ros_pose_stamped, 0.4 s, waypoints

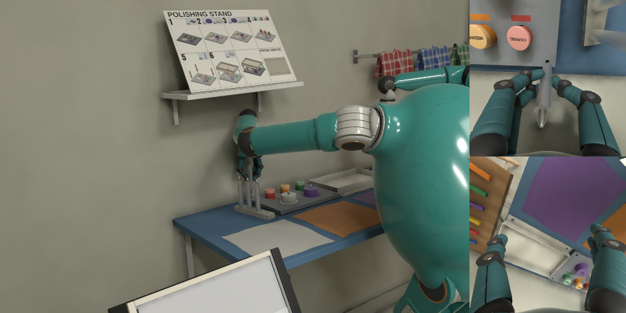R 464 -180 181, -1 0 -100, -73 68 1, 126, tips 0 -75 146, 12 74 147, -12 74 147. L 634 328 100, 12 -1 -99, -19 98 -3, 5, tips 0 12 144, 12 -13 146, -12 -7 145. Base. Camera -974 928 558, 93 -31 -21, -33 -94 -7
right_pose: {position: {x: 0.4639, y: -0.1801, z: 0.1812}, orientation: {x: 0.400, y: -0.916, z: -0.002, w: 0.002}}
right_gripper: {position: 0.1261}
right_thumb: {thumb_x: 0.0000, thumb_y: -0.0749, thumb_z: 0.1456}
right_index: {index_x: 0.0115, index_y: 0.0736, index_z: 0.1467}
right_middle: {middle_x: -0.0115, middle_y: 0.0736, middle_z: 0.1467}
left_pose: {position: {x: 0.6342, y: 0.3275, z: 0.1002}, orientation: {x: -0.097, y: 0.993, z: -0.010, w: 0.062}}
left_gripper: {position: 0.0046}
left_thumb: {thumb_x: 0.0000, thumb_y: 0.0118, thumb_z: 0.1442}
left_index: {index_x: 0.0115, index_y: -0.0129, index_z: 0.1458}
left_middle: {middle_x: -0.0115, middle_y: -0.0070, middle_z: 0.1454}
base: {forward: 0.0000, left: 0.0000, turn_left: 0.000}

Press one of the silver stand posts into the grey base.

right_pose: {position: {x: 0.4639, y: -0.1801, z: 0.1814}, orientation: {x: 0.400, y: -0.916, z: -0.002, w: 0.002}}
left_pose: {position: {x: 0.6362, y: 0.3271, z: 0.0960}, orientation: {x: -0.097, y: 0.993, z: -0.011, w: 0.062}}
left_gripper: {position: 0.0000}
left_thumb: {thumb_x: 0.0000, thumb_y: -0.0128, thumb_z: 0.1304}
left_index: {index_x: 0.0115, index_y: 0.0110, index_z: 0.1329}
left_middle: {middle_x: -0.0115, middle_y: 0.0082, middle_z: 0.1382}
base: {forward: -0.0001, left: -0.0003, turn_left: 0.000}
